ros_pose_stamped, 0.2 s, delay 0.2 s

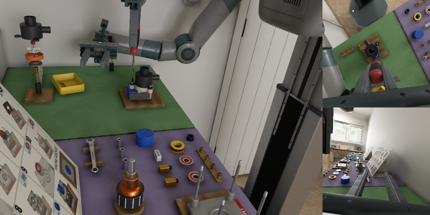R 654 -156 153, 26 97 0, 97 -26 0, 50. L 518 -183 216, 0 0 -100, 38 93 0, 29. Base. Camera 734 712 484, -31 -82 -48, -95 30 10
right_pose: {position: {x: 0.6545, y: -0.1559, z: 0.1525}, orientation: {x: -0.561, y: -0.431, z: -0.559, w: 0.432}}
right_gripper: {position: 0.0503}
left_pose: {position: {x: 0.5178, y: -0.1835, z: 0.2159}, orientation: {x: -0.194, y: -0.981, z: -0.001, w: 0.001}}
left_gripper: {position: 0.0288}
base: {forward: 0.0000, left: 0.0000, turn_left: 0.000}

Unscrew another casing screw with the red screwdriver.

right_pose: {position: {x: 0.6543, y: -0.1558, z: 0.1525}, orientation: {x: -0.561, y: -0.431, z: -0.559, w: 0.432}}
left_pose: {position: {x: 0.5177, y: -0.1818, z: 0.2069}, orientation: {x: 0.106, y: -0.994, z: 0.000, w: -0.001}}
left_gripper: {position: 0.0015}
base: {forward: 0.0001, left: -0.0001, turn_left: 0.000}
